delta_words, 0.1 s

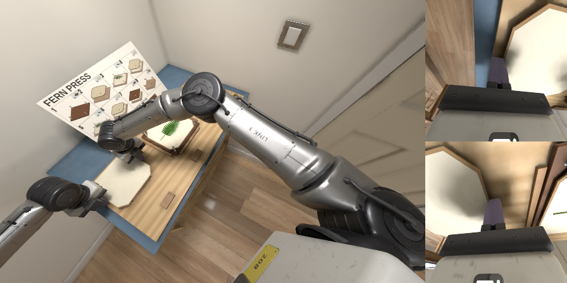R -313 557 232, 1 100 2, 48 -2 88, 0. L -407 559 55, -1 100 -1, 47 2 88, 0. Base. Camera 604, 0 88 48, 100 0 0

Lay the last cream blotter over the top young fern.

R right 5 up 19 away 5 tipnear 1 open 1 L right 9 up 21 away 15 tipaway 1 B500500500
